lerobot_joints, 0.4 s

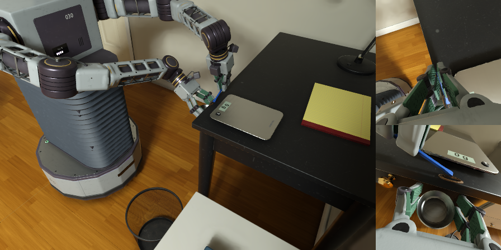R joints 88 1 -104 77 -148 70 -85, 711 140 705, 83 1 -56, 1 -100 -1, 77. L joints 96 20 -92 56 77 -102 123, 739 210 799, 6 34 -94, 100 -3 5, 7. Torso joints 84. Camera 1074 -564 1335, -40 62 -67, 84 55 1
{"right_j1.pos": 87.8, "right_j2.pos": 1.0, "right_j3.pos": -104.3, "right_j4.pos": 77.2, "right_j5.pos": -148.1, "right_j6.pos": 70.2, "right_j7.pos": -84.8, "right_grip.pos": 69, "left_j1.pos": 96.3, "left_j2.pos": 19.5, "left_j3.pos": -91.9, "left_j4.pos": 56.1, "left_j5.pos": 76.5, "left_j6.pos": -102.0, "left_j7.pos": 123.2, "left_grip.pos": 6, "t1.pos": 84.4}

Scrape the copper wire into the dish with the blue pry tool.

{"right_j1.pos": 87.8, "right_j2.pos": 1.0, "right_j3.pos": -104.2, "right_j4.pos": 77.2, "right_j5.pos": -148.0, "right_j6.pos": 70.2, "right_j7.pos": -84.9, "right_grip.pos": 61, "left_j1.pos": 97.3, "left_j2.pos": 21.6, "left_j3.pos": -93.5, "left_j4.pos": 60.4, "left_j5.pos": 78.5, "left_j6.pos": -101.9, "left_j7.pos": 125.5, "left_grip.pos": 7, "t1.pos": 83.6}
